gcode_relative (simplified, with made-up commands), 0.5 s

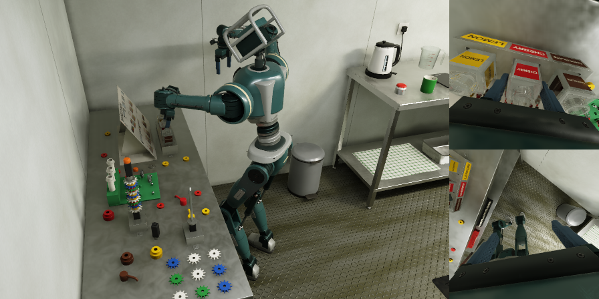R 345 -233 352, 0 0 -100, 0 -100 0, 110. L 527 103 97, 19 18 -97, -70 71 0, 64. Base. Camera -648 1525 1157, 41 -72 -56, -87 -49 0

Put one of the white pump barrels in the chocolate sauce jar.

T2 G91 G1 X-0.1 Y0.6 Z25.8 A0.0 B0.0 C0.0 S69.6
